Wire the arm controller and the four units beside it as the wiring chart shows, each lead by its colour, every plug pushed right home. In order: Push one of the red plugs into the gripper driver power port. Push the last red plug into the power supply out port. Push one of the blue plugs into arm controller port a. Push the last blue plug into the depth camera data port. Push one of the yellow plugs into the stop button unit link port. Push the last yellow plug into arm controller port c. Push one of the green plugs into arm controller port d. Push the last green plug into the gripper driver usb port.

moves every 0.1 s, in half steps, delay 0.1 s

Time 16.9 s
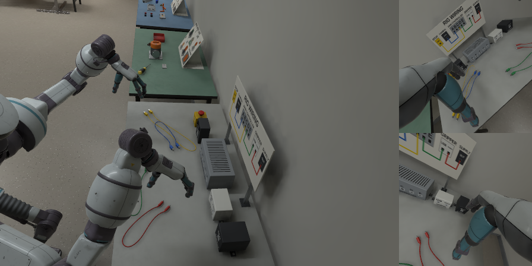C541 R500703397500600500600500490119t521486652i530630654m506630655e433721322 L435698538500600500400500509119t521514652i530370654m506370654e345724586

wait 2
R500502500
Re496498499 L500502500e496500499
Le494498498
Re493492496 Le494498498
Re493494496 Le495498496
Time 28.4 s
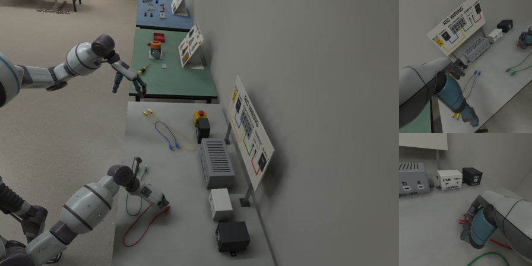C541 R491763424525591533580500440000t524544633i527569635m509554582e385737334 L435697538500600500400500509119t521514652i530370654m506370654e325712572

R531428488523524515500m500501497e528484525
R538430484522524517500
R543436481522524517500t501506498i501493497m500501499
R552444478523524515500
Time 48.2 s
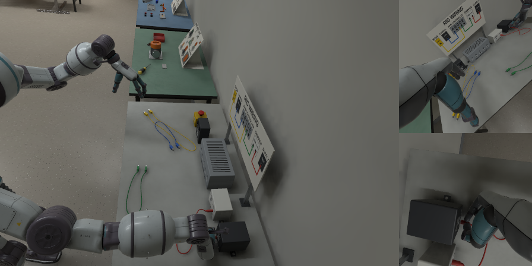C541 R550766384534559574500578438000t522545633i527569637m509556579e418698348 L435698538500600500400500509119t521514652i530370654m506370654e325712572

R509496496
R513496499
R514496502
R514496502
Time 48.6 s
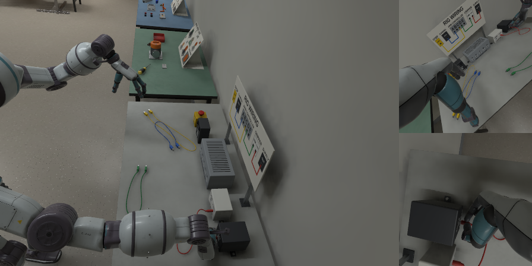C541 R551765383534559574499578438000t521545633i527569637m509556579e419696350 L434697538500600500400500509119t521514652i530370654m506370654e325712572

R513498504t507515492i504483489
R512498503
hold
hold
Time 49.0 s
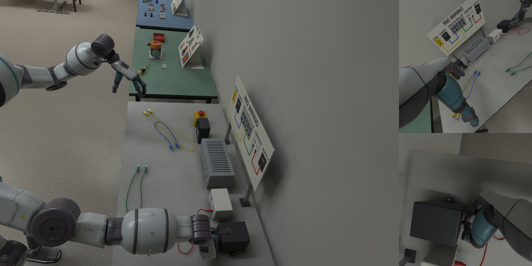C541 R552765383534559574499578438000t522545633i527569637m509556579e420693353 L434697538500600500400500509119t521514652i530370654m506370654e325712572

hold
R503498503
R499498502
R496498501
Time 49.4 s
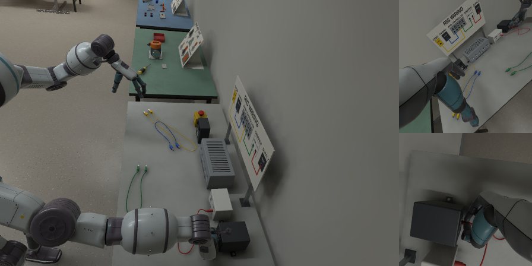C541 R552765383534559573499578438000t522545633i527569637m509556579e419695351 L435697538500600500400500509119t521514652i530370654m506370654e325712572

R496498501
R501498502t505514493i503485490
R508500502t504510496i502488493m500500499
R510498503
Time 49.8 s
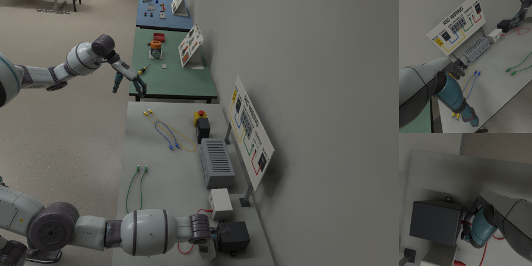C541 R552765383534559574499578438000t524545633i529569637m509556579e420695351 L435697538500600500400500509119t521514652i530370654m506370654e325712572

R508498502t505512495i502486491
Rt505513493i503485490m500500501
Rt505515493i503483489
Rt504512494i498485490
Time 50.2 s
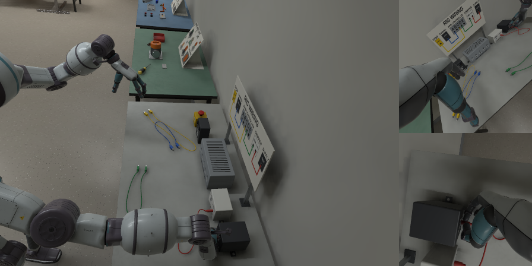C541 R552765383534559573499578438000t523545634i532569637m509556578e420694352 L435697538500600500400500509119t521514652i530370654m506370654e325712572

Rt502504498i500495497m500500499
Rt501500500i501500500
Rt500499500i500501500
R503498503i500501500
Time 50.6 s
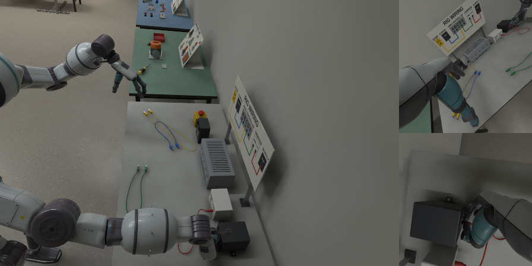C541 R553765383534559573499578438000t523544633i530570637m509556578e420694352 L435697538500600500400500509119t521514652i530370654m506370654e325712572

Rt500498500i501501500
Rt500496500i501503500
Rt501493500i500509499m500499504
Rt501494500i497511499m500499507
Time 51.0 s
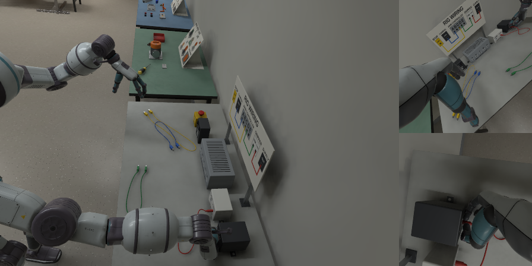C541 R553765384534559574499578438002t523541633i531572637m509556578e420694352 L435698538500600500400500509119t521514652i530370654m506370654e325712572

Rt501497500i497507499m500500507
Ri496501500m500500507
Rt500501500i498498500m500500507
Rm500499506
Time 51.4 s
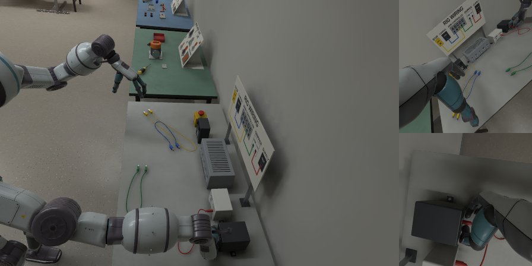C541 R553765384534559574499578438010t524537633i527580636m509555587e420694352 L435698538500600500400500509119t521514652i530370654m506370654e325712572

Ri499499500m500499504
hold
hold
Lm500501500
Li497500500m500518500
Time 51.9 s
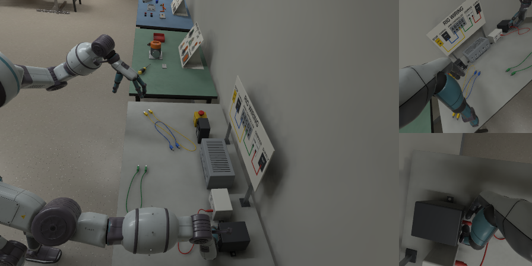C541 R553765384534559574499578438008t524538633i526579636m509554592e420694352 L435698538500600500400500509119t521514652i530370654m506371655e325712572

Li494500500m500549485
Li493500499m502565457
Lm503550444
Lm503523458
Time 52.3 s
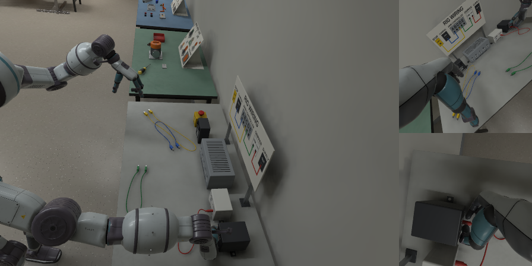C541 R553765384534559574499578438008t524538633i526579636m509554592e420694352 L435697538500600500400500509087t521514652i522371653m508443604e325712572

Li499500500
hold
hold
Lm500500499
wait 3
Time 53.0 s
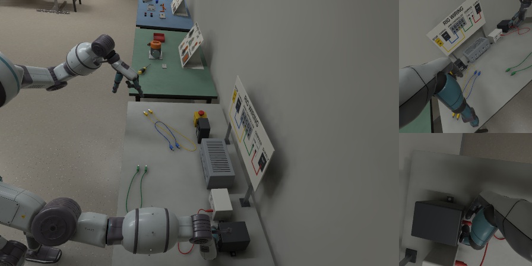C541 R553765383534559574499578438008t524538633i526579636m509554592e420694352 L435697538500600500400500509085t521514652i522371653m509446593e325712572

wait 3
R496494493 L506514502494494498500t500498501i500508502
R492488483 L516530502488488497500t500495501i500512502
R487476471e484518446 L526546503485486494500t500492501i500513501
R482462462 L537552502483484493500t500490501i500511500
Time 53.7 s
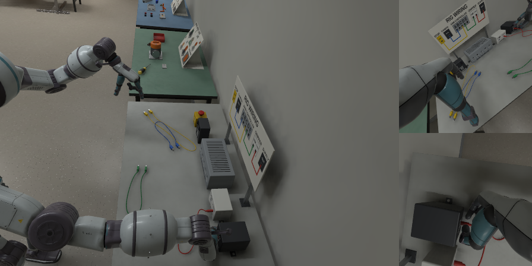C541 R551761379534559573499578437008t524538633i526579636m509554592e418696346 L439705538503600491400503501072t522508653i522385655m509446593e323717568

R472450461499496498500 L543556502481482493500t500489501i500510500
R464438467496490493500 L547554503481482493500i500510500
R449428473492486491500 L548554506483480493500i500510500
R432424474490484491500 L551552504483480493500t500498498i500510500
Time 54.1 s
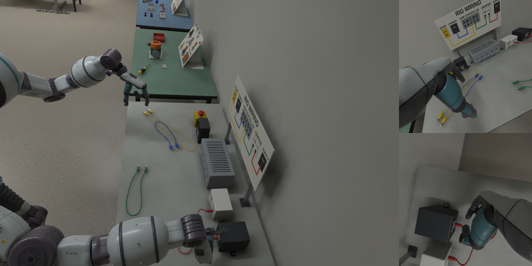C541 R543750373533561572506575434008t524538633i526579636m509554592e411703328 L448715538508598479401506488057t522498654i522396655m509446593e324727561

R418428483491484489500e445524403 L553550503482482491500t500494499i500511500
R409436491491484489500e441520408 L553548503482482491500t500491500i500511500
R401448503491484489500e442520421 L553546503483480493500t500490500i501511500
R397460512491484489500e441520429 L555546503483480493500t500489500i501510500
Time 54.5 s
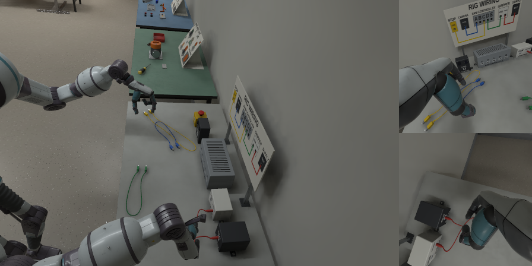C541 R521735371532564569521567428008t524538633i526579636m509554592e398707309 L462727538517593467404508472038t522488653i522412655m509446593e327735553

R393476519490482491500 L557548504484482491500t500489500i501505500
R394484522490482491500 L557548504482482491500t499489500i500505500
R410492518492486491500 L555546503481480493500t499489500i500504500
R428500513493488494500 L553548503483480493500t500489500
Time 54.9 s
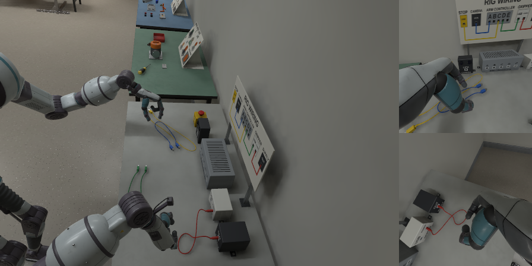C541 R500732375530568567533559426008t524538633i526579636m509554592e386712297 L474737539527586457410507458021t521474653i523419655m509446593e333743543

R455504506e476502476 L553550503483480493500t500489500
R479502502500496500500 L553552503484480491500t501495499i501507499m500500499
L551554502484480491500t500499500i500501500m499500500
L549556502481480493500t500498500i500499500
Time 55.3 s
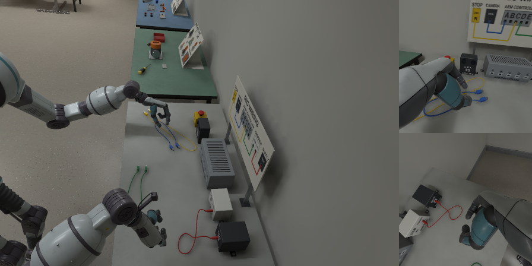C541 R496732375529568567535558426008t524538633i526579636m509554592e382713293 L484747539536579451416505446012t522467653i524423654m509446592e338750532

R499500502 L545558503481480493500t500494499i500503499m500500499e525532436
L541560503483480493500t501486497i502512497m501500496e520530437
R500500500 L530554503487484494500t499500500i500498500m500500501e515524448
L523540500489486495500t500504501m500500502e510516459
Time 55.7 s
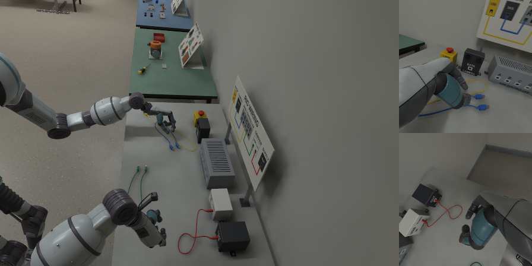C541 R496732376529568568535558427008t524538633i526579636m509554592e382713294 L494759539546571446423501436001t522458652i524428653m509446591e343755520

L512526501493490496500i499492502e506510473
L506512502i499497501
Lt500501500
L500500500
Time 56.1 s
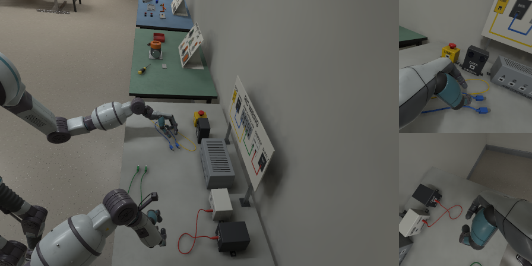C541 R496732376529568568535558427008t524538633i526579636m509554592e382713294 L495762539549568446426500433011t522464653i523420655m509446593e343756517

hold
hold
L514506475
L526514451
L529522448500498500500
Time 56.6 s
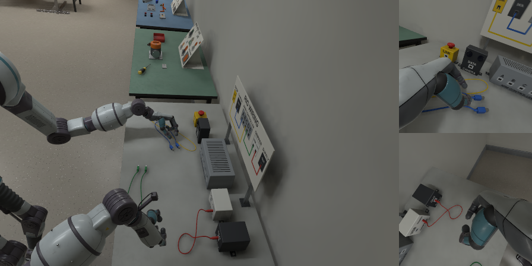C541 R496732376529568568535558427008t524538633i526579636m509554592e382713294 L498764534549568446426500433011t522464653i523420655m509446593e345757514

L526524460
L517522476
L507520490
L501518496
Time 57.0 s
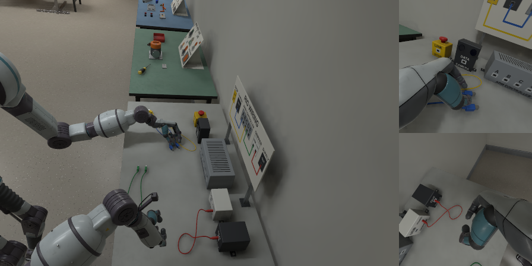C541 R496732376529568568535558427008t524538633i526579636m509554592e382713294 L502769528550568446427500432011t522464653i523420655m509446593e347759509

L501516498
hold
hold
Li500499500
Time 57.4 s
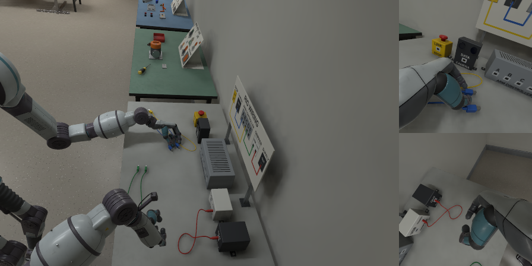C541 R496732375529568568535558427008t524538633i526579636m509554592e382713294 L502770528550568447427501432011t522464653i523420655m509446593e347759509

hold
Lt499499500i500501500
L501504498t499496500i500504500
L503502497
Lt499496500i500505500
Lt499496500i500505500
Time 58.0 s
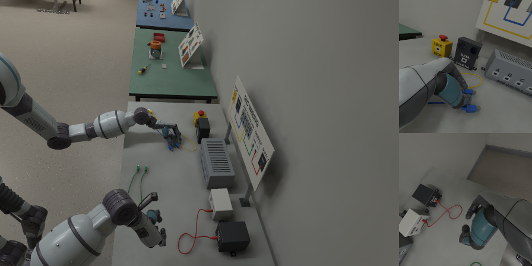C541 R496732376529568568535558427008t524538633i526579636m509554592e382713294 L502769527550568447427500432006t522461653i524424655m509446593e347759508

L501502498i501505500
Lt499496500i501506500
Lt499500500i500502500
Lt500492498i501510497m500500498
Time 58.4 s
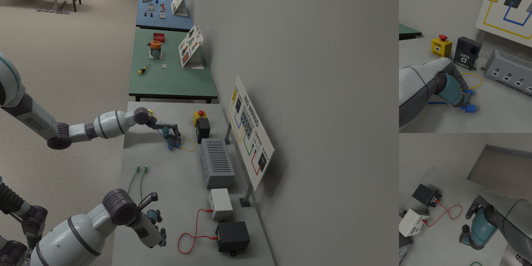C541 R496732376529568568535558427008t524538633i526579636m509554592e382713294 L502769527550568446427500432002t522458653i524427656m509446593e348759508

L501502498t501483495i503518494m500501496
L501494498t501477492i504523491
L502486499498500501500m500500496
L503474497491496504500t501484495i503516494m500500496
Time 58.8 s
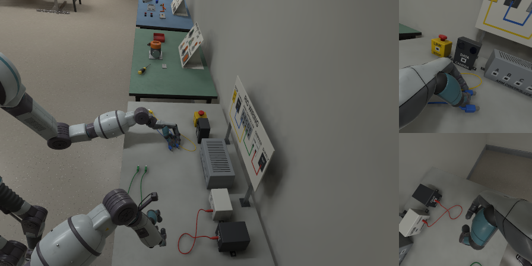C541 R496732376529568568535558427008t524538633i526579636m509554592e382713294 L503767527550568446427499432000t521457653i524429655m509446588e348759508

L503466497483490508500t501490498i502510497m500500496
L504464495476486512500m500500496
L504466493473484515500t501489497i501511497m500500496
L504466493471482515500t502486495i502514495m500500496
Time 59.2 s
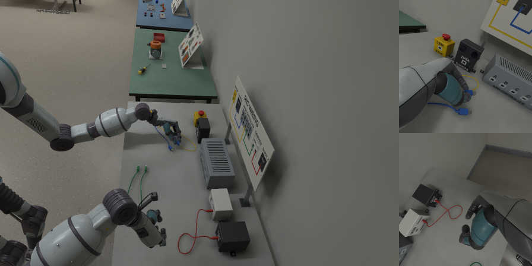C541 R496732375529568568535558427008t524538633i526579636m509554592e382713294 L503759525550561439436479426000t521457654i524428655m509446582e354758504

L502466492471482515500t502484495i503516494
L501468490470482516500t502482494i503518493m500499498
L499468489470482516500t502480493i503519492m500499498
L500468485471484515500t502478493i503521492m500498498
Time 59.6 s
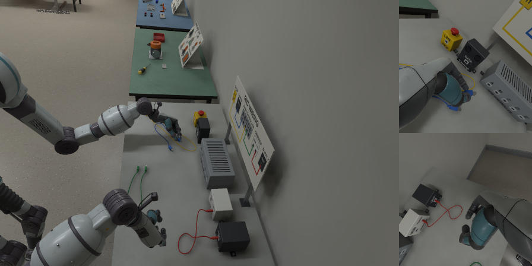C541 R496732376529568568535558427008t524538633i526579636m509554592e382713294 L504753523553553434448458425000t521457653i524429655m509445580e361757499

L501470484473484515500t503478492
L502472480471482515500e523490500
L501476475471482515500e517492507
L503480474471484515500e524492490
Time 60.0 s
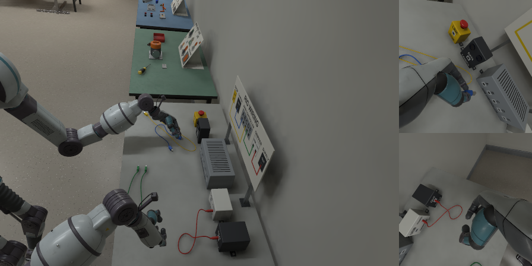C541 R496732375529568568535558427008t524538633i526579636m509554592e382713294 L504747519557544431464438431000t521457653i524429655m509444578e366756497

L509488469471484515500e524492490
L515502469470484516500e518492501
L520514474470484516500t503482494i504519493e513492512
L523520479471484515500t502488497i502513496e511492512
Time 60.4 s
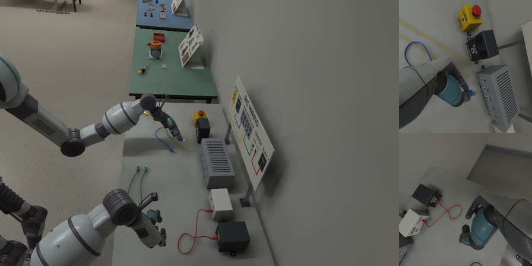C541 R496732375529568568535558427008t524538633i526579636m509554592e382713293 L508746512562534429482418445000t521457653i525428655m509444578e371754496

L522524488471482515500t502490497i502512496e518492495
L524526490471482515500t502487496i501514495e522490488
L526526491471482515500t502489497i501512496e517490505
L526528495471482515500t502487496i502513495e518490503
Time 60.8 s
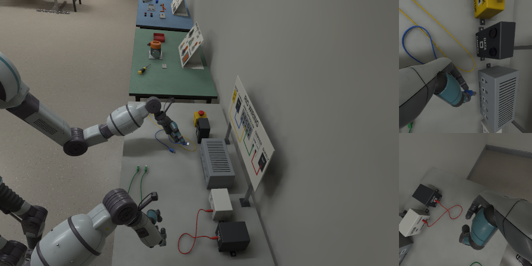C541 R496732375529568568535558427008t524538633i526579636m509554592e382712294 L513751510568526431496408461001t521457653i524429655m509444578e374752495

L525528499471482515500t503484495i503515495
L527524499469482514500t502482494i503518493e526486489
L526526497471482515500t502480494i503520493e518486509
L525526501471482515500t503478493i504522492e519488507
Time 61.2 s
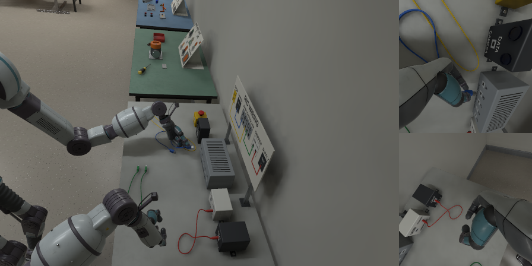C541 R496732375529568568535558427008t524538633i526579636m509554592e382713294 L519757510575518437512402486000t521457653i524429655m509444578e379750495

L524526503473484513500
L520522502476486512500i503523491
L518514501481488509500
L510510501490492507500e508494502
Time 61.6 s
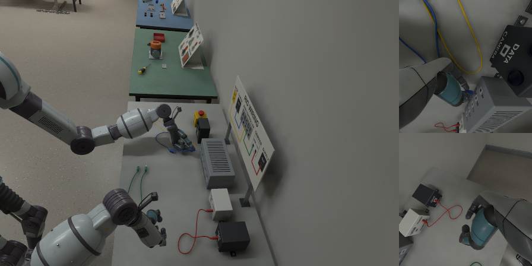C541 R496732376529568568535558427008t524538633i526579636m509554592e382713294 L524761510579514441520402503000t520457653i525429655m509444578e384747493

L504504501497496503500t503480494i503520493e499498512
Lt502487496i502514496e497498510
L500500500500500500500t502489497i502512497
Li502512496
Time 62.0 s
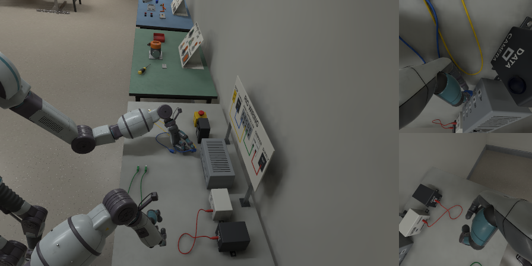C541 R496732376529568568535558427008t524538633i526579636m509554592e382712294 L524761510580514442521402505001t520457654i524428656m509444578e384746494

Lt502488497i502513496
hold
hold
hold
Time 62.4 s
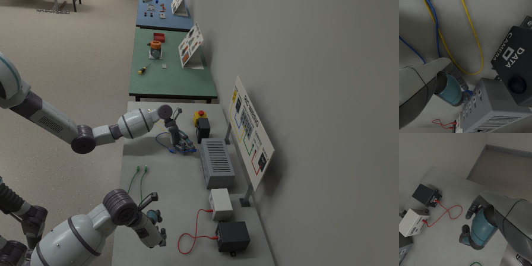C541 R496732376529568568535558427008t524538633i526579636m509554592e382712294 L524761510580514442521402505001t520458654i524429656m509444578e384746494

hold
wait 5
L508508500491496504500
L516514501481494507500
L515512500486496506500
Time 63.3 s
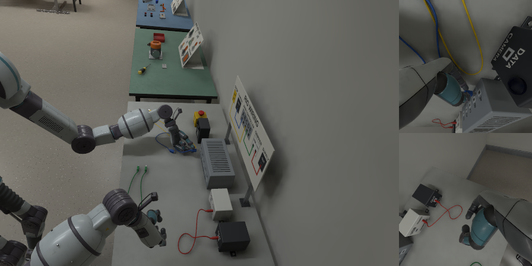C541 R496732375529568568535558427008t524538633i526579636m509554592e382712294 L526763510581512443523404512001t520458654i524429656m509444578e387745494

L506504502
hold
hold
hold
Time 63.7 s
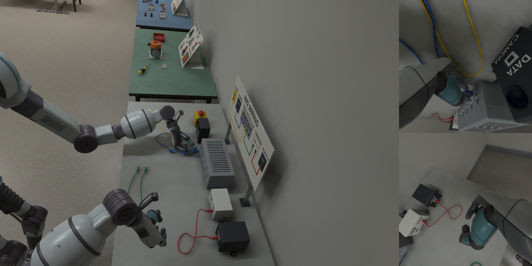C541 R496732376529568568535558427008t524538633i526579636m509554592e382712294 L527763510581512443524404515001t520458654i524429656m509444578e387744494

hold
L502502501492500500500
L504502501486502498500
L506502502490502497500
